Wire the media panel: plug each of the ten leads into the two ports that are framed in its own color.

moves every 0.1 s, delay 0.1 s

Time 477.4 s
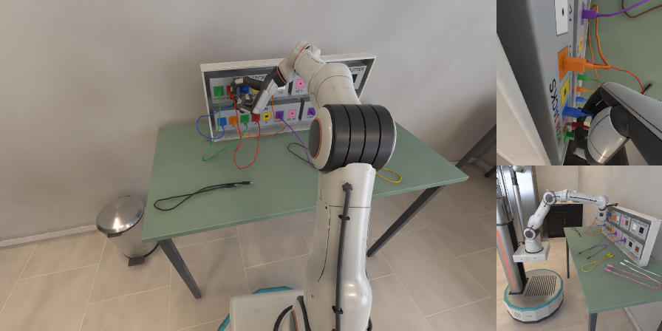C544 R481588435405506529503599489000t522552655i526579658m509564589r486561579l469559572e537547311

R501498498t507527485i506473482
R501498497t507528484i505472480
R502497498t507526485i505473482r499500499
R503495499t506522488i505477485m500501498r499501498l500501499
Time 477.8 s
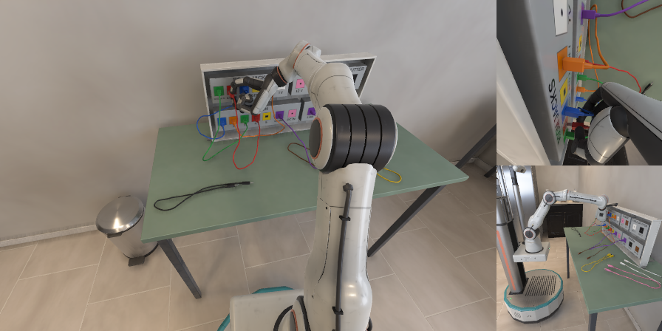C544 R481588434405506529503599489000t521552655i526579658m509564589r486561580l469559572e537547310

R503496501t506518491i504481488m500501497r499501497l500501498
R501497502t505514494i503485491
Rm500499500r500501500l501500500
Rm500499502r500500501
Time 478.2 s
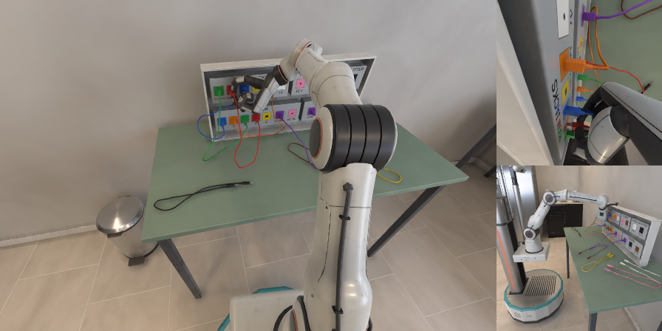C544 R482587435405506529503599489000t521552655i526580658m509565586r485562577l468560570e537547311

hold
hold
hold
hold
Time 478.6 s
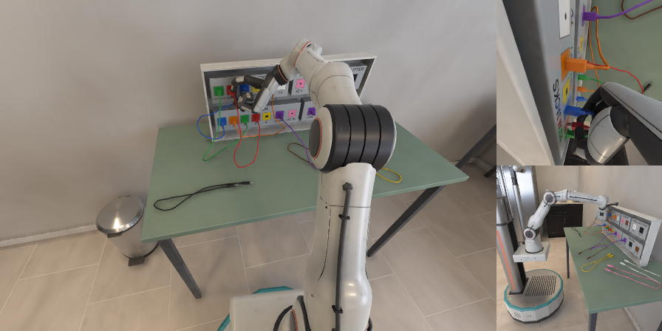C544 R482587435405506529503599489000t521552655i526579658m509564588r485562578l468560571e537547311

hold
Rm500500501r500500501l501499501
hold
hold
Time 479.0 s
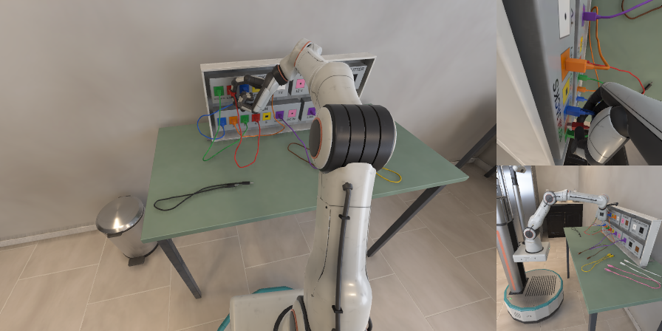C544 R482587435405506529503599489000t521552655i526579658m509564589r486561579l469559571e537547311

hold
hold
hold
R501499500
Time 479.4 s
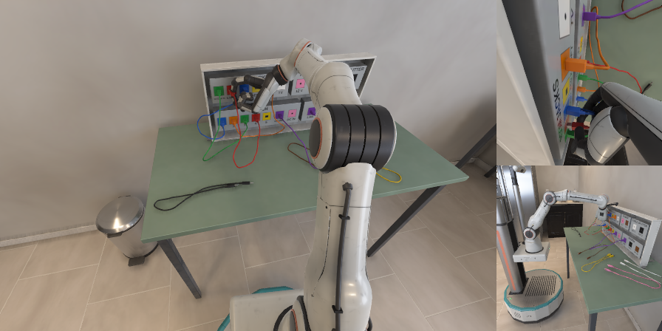C544 R482587435405506529503599489000t521552655i526579658m509564589r486561579l469559572e537547311

hold
R500499500
Rt505517492i504482490
Rt505519491i504480488
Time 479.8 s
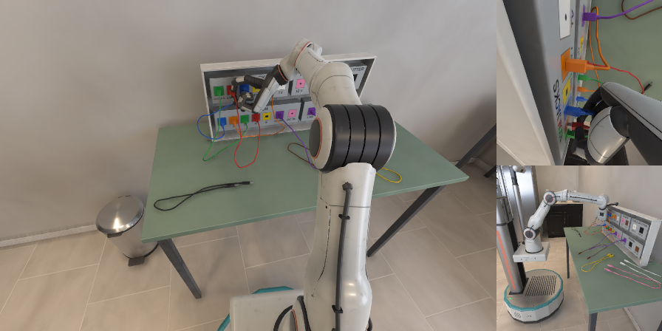C544 R482587435405506529503599489000t521552655i526580658m509564589r486561579l469559572e537547312

Rt506522489i505477486
Rt506525487i505475484
hold
Rt507527485i506473481
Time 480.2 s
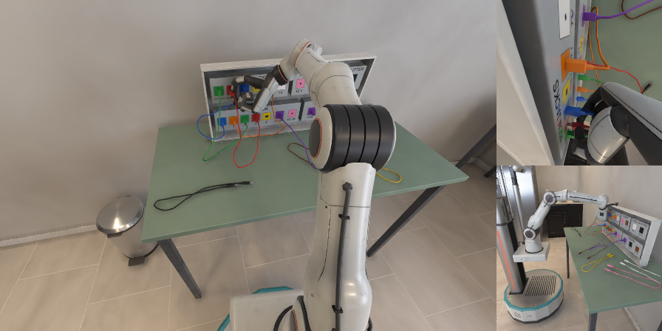C544 R482587435405506529503599489000t521552655i526579658m509564589r486561579l469559572e537547312

Rt507528484i505472480
R500498501
R500498501
hold
